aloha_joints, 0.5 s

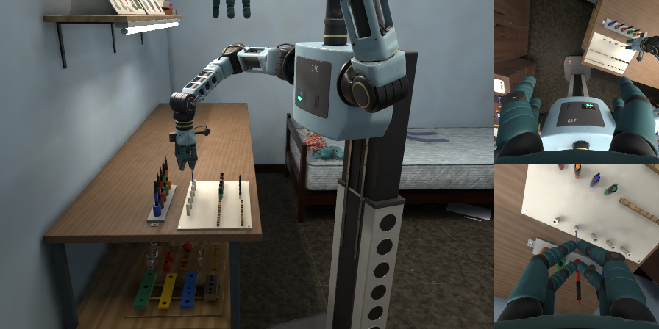R joints 95 73 -118 112 -98 68 123, 411 -333 122, 0 0 -100, -13 99 0, 0, tips 19 -8 132, 19 8 132, -19 7 131, -19 -7 132. L joints 162 5 -120 67 -19 108 -37, 348 17 620, 0 0 -100, 0 -100 0, 112, tips 19 66 131, 19 -66 131, -19 -66 131, -19 66 131. Torso joints 786. Base. Camera 635 983 614, -30 -89 -35, -95 32 0
[2.830, 0.095, -2.088, 1.169, -0.333, 1.878, -0.649, 1.00, 0.019, 0.066, 0.131, 0.019, -0.066, 0.131, -0.019, -0.066, 0.131, -0.019, 0.066, 0.131, 1.661, 1.266, -2.067, 1.946, -1.705, 1.179, 2.141, 0.00, 0.019, -0.008, 0.132, 0.019, 0.008, 0.132, -0.019, 0.007, 0.131, -0.019, -0.007, 0.132, 0.786, 0.000, 0.000, 0.000]

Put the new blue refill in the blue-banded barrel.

[2.831, 0.100, -2.089, 1.184, -0.333, 1.870, -0.647, 1.00, 0.019, 0.066, 0.131, 0.019, -0.066, 0.131, -0.019, -0.066, 0.131, -0.019, 0.066, 0.131, 1.779, 1.323, -2.029, 2.015, -1.640, 1.316, 2.130, 0.00, 0.019, -0.003, 0.129, 0.019, 0.000, 0.129, -0.019, 0.002, 0.129, -0.019, -0.002, 0.129, 0.788, 0.000, 0.000, 0.000]
